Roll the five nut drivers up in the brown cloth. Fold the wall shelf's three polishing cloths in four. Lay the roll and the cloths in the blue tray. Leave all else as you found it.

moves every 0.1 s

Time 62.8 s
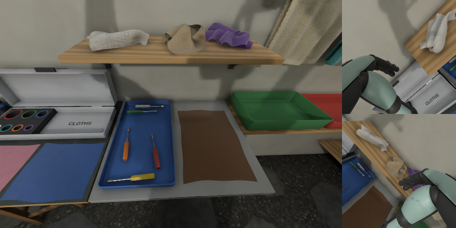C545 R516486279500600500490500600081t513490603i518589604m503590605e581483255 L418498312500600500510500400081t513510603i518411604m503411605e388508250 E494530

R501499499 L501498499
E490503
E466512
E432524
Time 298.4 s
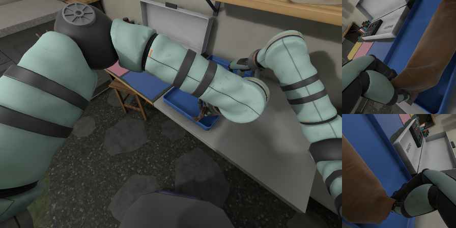C557 R559594351522596519436500577000t511534604i519542606m505538603e595585269 L524596312500600500537500407001t510471605i518458605m504457606e463529301 E509541

hold
R498498499
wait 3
R500498500 L500498501
R501499502 L501499502
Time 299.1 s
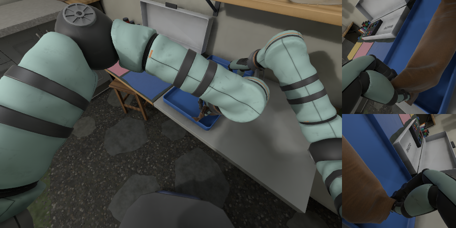C557 R559595351522596519436500577000t511534604i519542606m506538603e595585269 L524596312500600500537500407001t510471605i518458605m504457606e463529301 E509541

R502501504500499500500 L501501503
R503502505 L502502505
R503503505500499500500 L503503506500501499500
R504503506500499500500 L503503506
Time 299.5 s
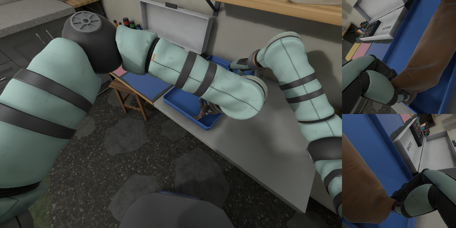C557 R561597354521596519435500576000t511534604i519542606m506538603e594585269 L526598315500600500537499407001t510471605i518458605m504457606e463531302 E509541

R503503506500498500500 L502503506501501500500
R502503505 L501504506
R501504505499499500500 L501504506
R500504506499500501500 L500503506500501499500
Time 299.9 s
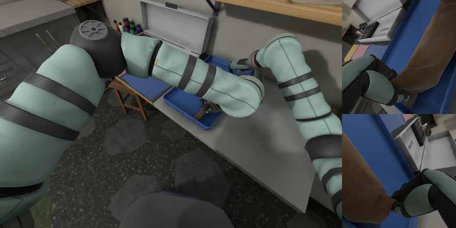C557 R562599357520596518433500574000t511534604i519542606m506538603e593585270 L527601318500600500536500407001t510471605i518458605m504457606e464534302 E509541

R500504507499500502500 L499504506
R499504507 L498505506500501500500
R498505506499500501500 L498505506
R497505506498500502500 L497505506
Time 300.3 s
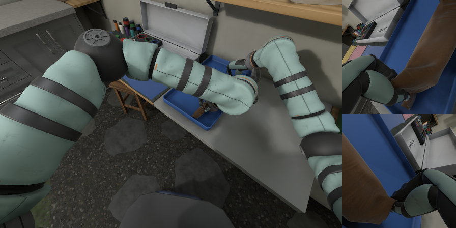C557 R562602360518597516433500575000t511534604i519542606m505538603e591585272 L526604321500600500535500406001t511471605i518458605m504457606e463537303 E509541

R496504506 L496505505
R496504505499500501500 L496504505
R496505505499500502500 L495505505
R495505505498500502500 L495505504
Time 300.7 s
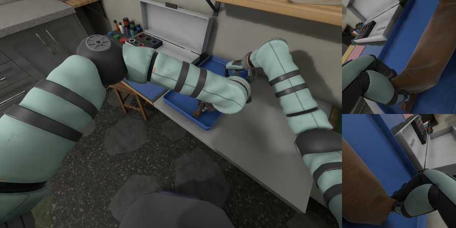C557 R560605363515598514433500574000t511534604i519542606m506538603e588584274 L525606324500600500535500406001t511471605i518458605m504457606e462540304 E509541

R495505504 L495505504
R495505504499500501500 L495505504
R495506503499500502500 L495506504
R495506503499500502500 L495506504
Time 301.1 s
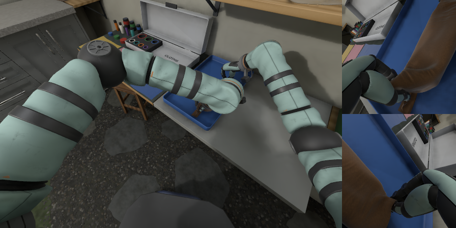C557 R559609365513598511433500574000t511534604i519542606m506538603e585584276 L523610326500600500535500406001t510471605i518459605m504457606e460543305 E509541

R496505503499500501500 L495504503
R496504502499500501500 L495504502
R496503501499500501500 L495503502
R497501501 L497501501
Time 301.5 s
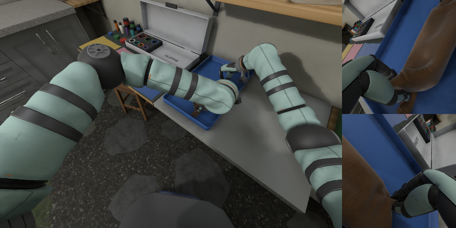C557 R557612367511599509433500574000t511534604i519542606m506538603e583584277 L522612328500600500535500406001t510471605i518459605m504457606e459545305 E509541

R498500500 L498500500
hold
hold
hold
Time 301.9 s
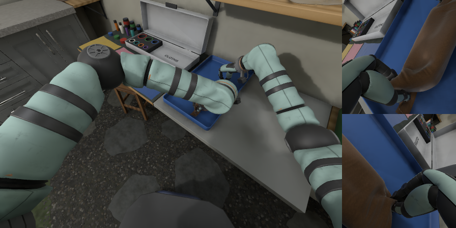C557 R557612367511599509433500574000t511534604i519542606m506538603e583584277 L521613328500600500535500406001t510471605i518459605m504457606e458545305 E509541

hold
hold
hold
hold
R499495498 L499496498500501500500
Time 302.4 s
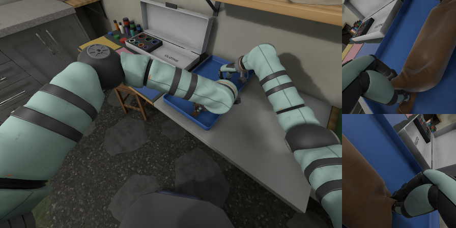C557 R557612367511599509433500574000t511534604i519542606m506538603e583584277 L521612328500600500534500406001t510471605i518459605m504457606e458545305 E509541

R498491497501500499500 L499493497
R498488495503500498500 L498489495
R498486493503500497500 L498486493e497497500
R498484491503500496500 L499485492e498496500
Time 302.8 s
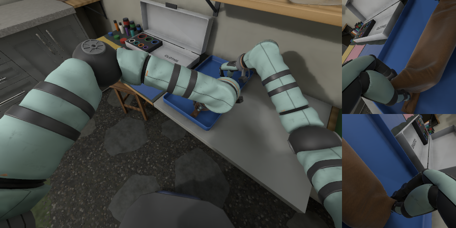C557 R556607365515598513433500575000t511534604i519542606m506538603e584584276 L521608326500600500534500406001t511471605i518459605m504457606e457543305 E509541

R498484490504500496500 L499485491500501500500
R499484489504500496500 L499484489
R499482488503501496500 L500483488500501500500
R501485487503501496500 L502486488
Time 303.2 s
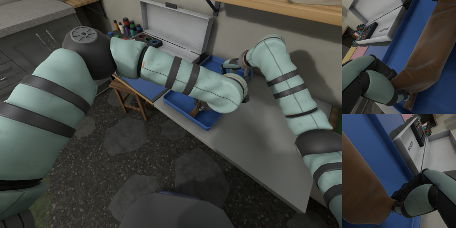C557 R557601361521596519434500575000t511534604i519542606m506538603e588585274 L521602321500600500532500405001t511471605i518459605m504457606e457537305 E509541

R503489488503501497500 L504491488500501500500
R506493488502502498500 L507494488500502500500
R509496488 L509496488500502500500
R511497488500502499500 L511497488500502500500
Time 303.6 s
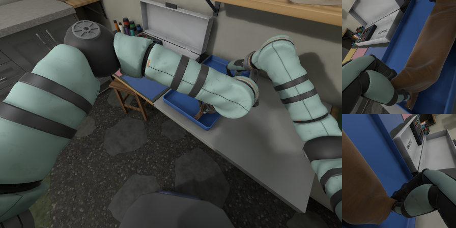C557 R560599356524595521436500577000t511534604i519542606m506538603e593586270 L525600316500600500530500405001t511471605i518459605m504457606e461535303 E509541

R512497487 L512497487500502500500
R512497487500502500500 L512497487500502499500
R513497487500502499500 L512498487500502499500
R513498488500502499500 L512498487500502500500
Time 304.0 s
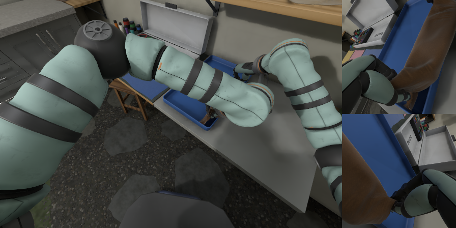C557 R566598350526595520438500579000t511534604i519542606m506538603e598587265 L531600311500600500527500404001t511471605i518459605m504457606e466534301 E509541

R513498489500502500500 L512498488500502500500
R512499488500502500500 L512498489500502499500
R512498488500502500500e506504491 L512499489500502499500
R512499489499503500500 L512500488500503500500
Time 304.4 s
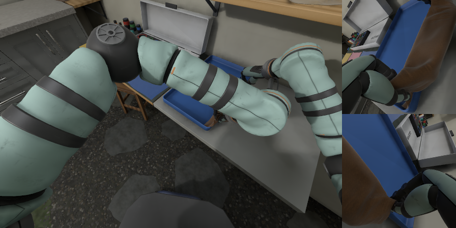C557 R572598346526595519441499581000t511534604i519542606m506538603e602588260 L537600307500600500524500403001t511471605i518458605m504457606e472534299 E509541

R512500489 L512500488
R511500490500502500500 L510500490500502500500e510508496
R510499491 L509499491500502499500
R507499493500502499500 L507499492500502499500
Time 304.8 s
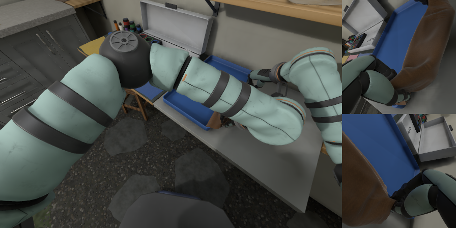C557 R577599342526595519443500582000t511534604i519542606m506538603e606589256 L542601302500600500521500402001t511471605i518458605m504457606e477536297 E509541

R504499494 L504499494
R502499496 L502499497
hold
hold
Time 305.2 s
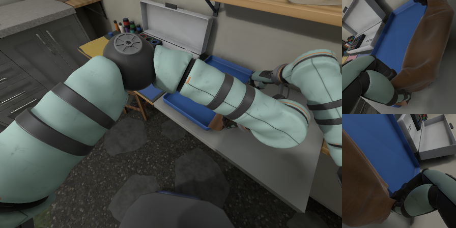C557 R579600341527595518444500583000t511534604i519542606m506538603e607589254 L543601302500600500520500402001t511471605i518458605m504457606e478536296 E509541

L498498499
hold
hold
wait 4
L498498500
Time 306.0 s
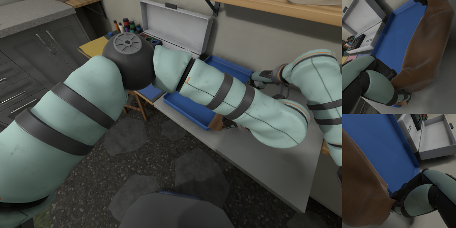C557 R579600341527595518444500583000t511534604i519542606m506538603e607589254 L543601302500600500520500402001t511471605i518458605m504457606e478536296 E509541

hold
L499498499
hold
Le500507501
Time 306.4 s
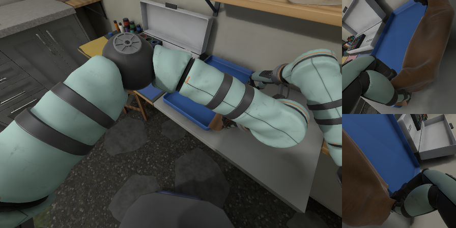C557 R579600341527595518444500583000t511534604i519542606m506538603e607589254 L543601302500600500520500402001t511471605i518458605m504457606e478536296 E509541

Le499515503
Le498519504
R500498498 L499498497
R501496496 L500497496501501500500
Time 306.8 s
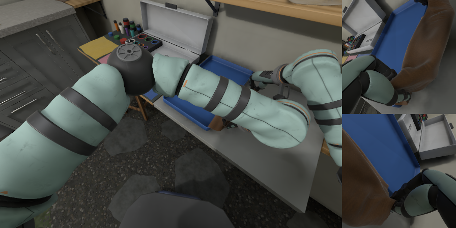C557 R579600340527595518444500583000t511534604i519542606m506538603e607589254 L543601301500600500520500402001t511471605i518458605m504457606e477541297 E509541

R502495493500501500500 L502496493
R502494491 L503494490
R503494490501501499500 L503493489500501500500
R503494489 L503494489
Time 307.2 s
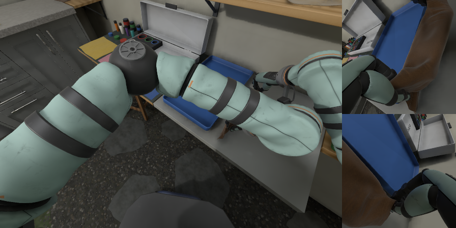C557 R580598337528594519445500584000t511534604i519542606m506538603e609589252 L545600298500600500519500402001t511471605i518458605m504457606e479539296 E509541

R503493489500501500500 L504494488500501500500
R504493488500501500500 L504493488
R504493489500501499500 L504493489500501500500
R503494490500501499500 L503494489e505503497
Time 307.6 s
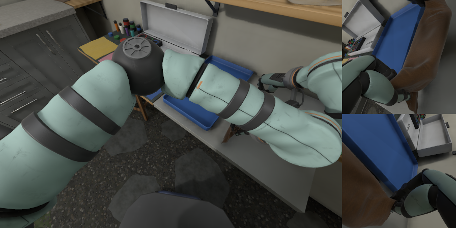C557 R582596333528594518446500584000t511534604i519542606m506538603e612587248 L547598294500600500518500402001t511471605i518458605m504457606e482537293 E509541

R502495492 L502495491e504506498
R501496494500501500500 L501496494e503505499
R500496496 L500497496
R500497498
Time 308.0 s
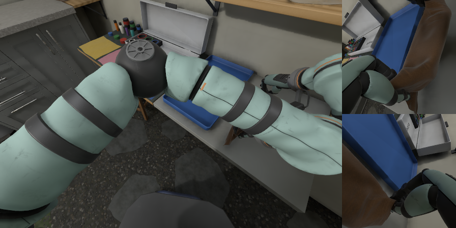C557 R583595330529594518447500585000t511534604i519542606m506538603e614587246 L548596291500600500517500402001t511471605i518458605m504457606e484537292 E509541

hold
L499498499
hold
hold
